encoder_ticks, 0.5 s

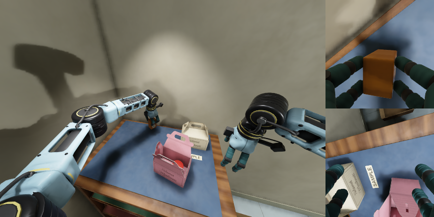R joints 97 34 -81 104 -92 95 74, 480 -81 232, 21 4 -98, -98 7 -20, 90, tips 19 -53 131, 19 53 131, -19 53 131, -19 -53 131. L joints 89 41 -94 58 79 -75 83, 651 366 112, 24 15 -96, -42 -88 -24, 35, tips 19 26 130, 19 -25 131, -19 -25 130, -19 26 131. Torso joints 665. Base. Camera 136 40 587, 77 36 -53, 43 -90 0
3152,2430,1126,3235,1003,3128,2894,90,19,-53,131,19,53,131,-19,53,131,-19,-53,131,3060,2515,982,2710,2944,1196,2991,35,19,26,130,19,-25,131,-19,-25,130,-19,26,131,665,0,0,2048

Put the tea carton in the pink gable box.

3155,2430,1128,3233,1007,3131,2893,90,19,-53,131,19,53,131,-19,53,131,-19,-53,131,3243,2520,1004,2790,2980,978,3112,20,19,24,130,19,-21,130,-19,-21,130,-19,20,130,662,0,0,2048
